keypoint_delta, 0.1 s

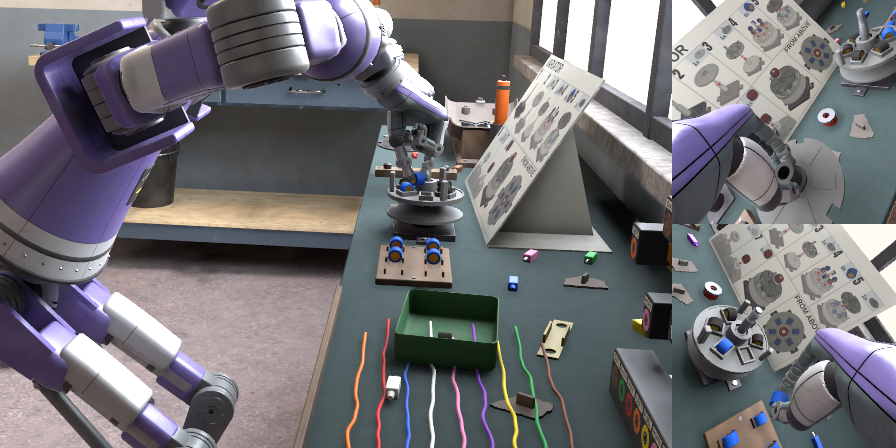R 125 273 1200, 6 99 -13, 88 1 47, 2, tips 15 35 124, 16 60 125, 7 44 63, -10 42 56. L 146 288 1593, 0 100 0, -83 0 56, 16, tips 15 -30 124, 23 -61 126, 7 -61 125, -10 -43 55. Base. Camera 400, 1 29 96, 100 -2 0

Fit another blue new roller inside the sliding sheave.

R520491549492500507488500490t501510497i501491497m500500500r500500500 L500499500512499492487499508t501480493i499509496m499512494r500500500 B500500500
